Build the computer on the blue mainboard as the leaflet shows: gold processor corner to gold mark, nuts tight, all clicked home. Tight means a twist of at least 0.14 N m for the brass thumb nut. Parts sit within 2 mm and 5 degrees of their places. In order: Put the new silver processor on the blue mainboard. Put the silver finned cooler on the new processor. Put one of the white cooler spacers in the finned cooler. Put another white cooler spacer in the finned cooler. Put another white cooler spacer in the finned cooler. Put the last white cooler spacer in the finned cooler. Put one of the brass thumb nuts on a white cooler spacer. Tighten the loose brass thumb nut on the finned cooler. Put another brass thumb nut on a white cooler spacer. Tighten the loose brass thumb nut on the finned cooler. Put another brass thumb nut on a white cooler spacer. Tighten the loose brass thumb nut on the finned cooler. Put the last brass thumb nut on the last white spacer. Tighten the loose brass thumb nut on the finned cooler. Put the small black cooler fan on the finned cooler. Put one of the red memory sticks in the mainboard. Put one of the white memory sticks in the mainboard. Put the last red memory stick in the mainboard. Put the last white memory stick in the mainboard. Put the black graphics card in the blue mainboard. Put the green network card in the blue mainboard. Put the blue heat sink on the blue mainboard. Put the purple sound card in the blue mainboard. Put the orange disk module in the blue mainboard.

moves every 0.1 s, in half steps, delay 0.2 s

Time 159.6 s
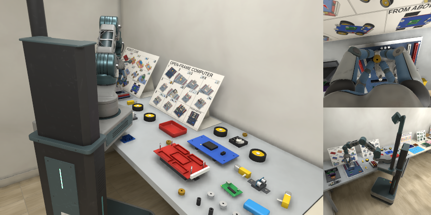C523 R426623643500600500473500404029t500476658i524500657m500524657r476500657e430527578

hold
R500500500t500505500i495500500m500495500
Rt500505500i495500500m500495500r505500500
Rt500505500i495500500m500495500r505500500
Rt500502499i498500499m500499499r501500499
Rt500508496i488500494m500489494r511500494
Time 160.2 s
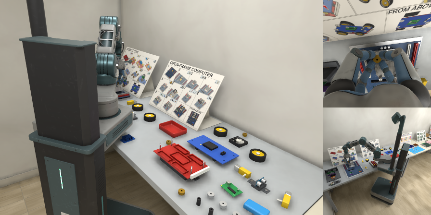C523 R426623643500600500473500404019t500482659i519500658m500519658r481500658e430527578

Rt500514492i478500487m500479488r521500488
R500500500500508500500t500518489i473500483m500473484r526500484
R500500500500534500500t500517490i474500484r525500485
R500498500500564500500
R500498500500592500500
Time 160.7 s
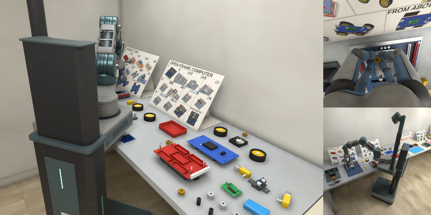C523 R426623643500600500471500404016t500483657i517500657m500518657r482500657e430528578

R498498500502608500500
R498498500502614500500
R498498500500616500500
R498498500500616500500
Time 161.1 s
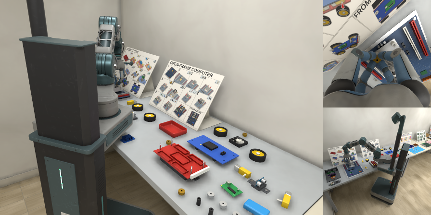C523 R426623643500600500414500448015t500484656i517500657m500518657r483500656e428528577

R500498500500616500500
R500498500500616500500
R500498500500616500500e484510498
R500498502500616500500
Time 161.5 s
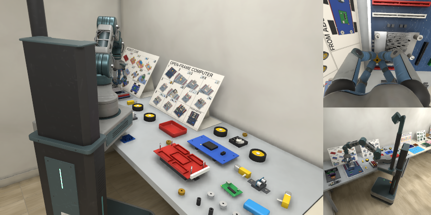C523 R426623643500600500405500532015t500484656i517500657m500517657r483500656e426528577

R500498500500616500500
R500498502500614500500
R500498502500616500500
R500498500500616500500
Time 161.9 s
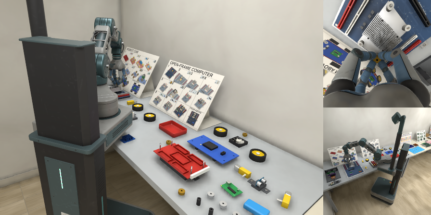C523 R426623643500600500463500593015t500484656i517500657m500517657r483500656e424530576

R500498500500616500500
R500498500500616500500
R500498500500616500500
R500498500500616500500e490512498
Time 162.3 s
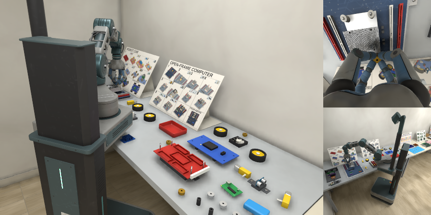C523 R426623643500600500546500589015t500484656i517500657m500517657r483500656e422531576

R500498500500616500500
R500498500500616500500
R502498500500616500500
R500498500500616500500
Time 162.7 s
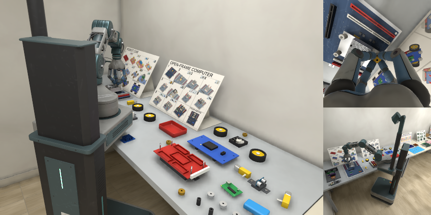C523 R426624643500600500598500522015t500484656i517500657m500517657r483500656e421533576

R500498500500616500500
R500498500500614500500t500515492i475501485r524501486
R500498500500610498500e491510495
R500498500500592498500
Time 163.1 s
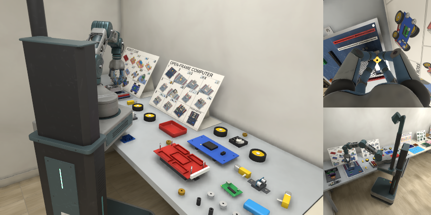C523 R426624643500600499580500440015t500484656i517500657m500517657r483500656e420534575

R500498498500568500500
R500498498500536500500
hold
Rt500512494i480501488m500479488r520501489
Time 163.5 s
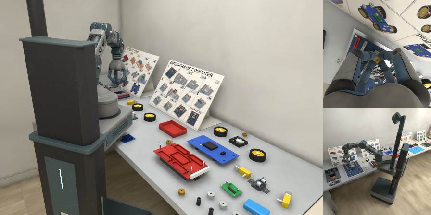C523 R426624643500600499531500405015t500484656i517500657m500517657r483500656e419536575

Rt500511495i481501489m500480489r519501490
Rt500508497i487501493m500486493r513501494
Rt500502499i497500499m500497499r503500499
Rt500499500i501500500m500502500r499500500
Rt500497500i503500500m500504500r497500500
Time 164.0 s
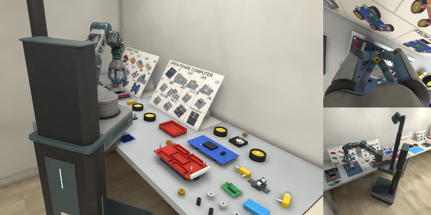C523 R426623643500600499530499405016t500483657i517500657m500517657r482500657e419536575

R500500500t500496499i504500499m500504499r496500499
hold
Rm500502500
Rt500499500i502500500
